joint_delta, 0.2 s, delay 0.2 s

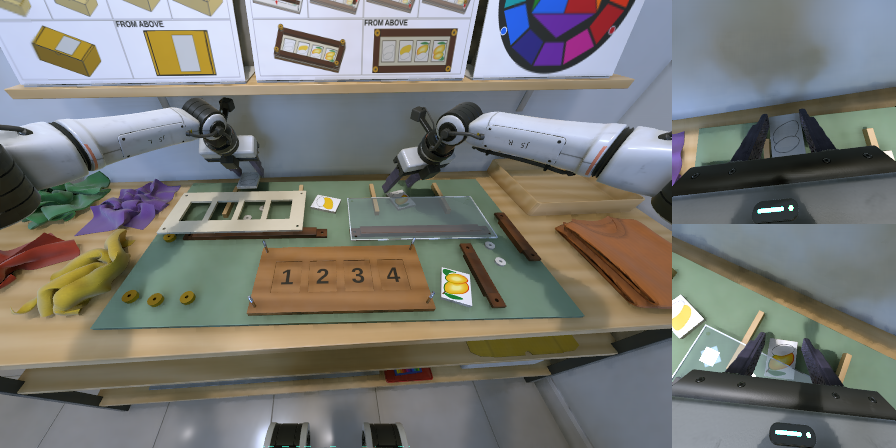R joints 95 32 -103 70 -93 53 21, 694 -182 50, 47 17 -87, 34 -94 0, 68. L joints 95 29 -106 56 -100 51 38, 754 268 58, 57 3 -82, 5 -100 0, 57. Torso joints 272. Base. Head 0 46. Camera 151 0 443, 70 0 -72, 0 -100 0

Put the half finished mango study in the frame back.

R500501499502498499502500 L550591469726418532654493 T501 B500500500
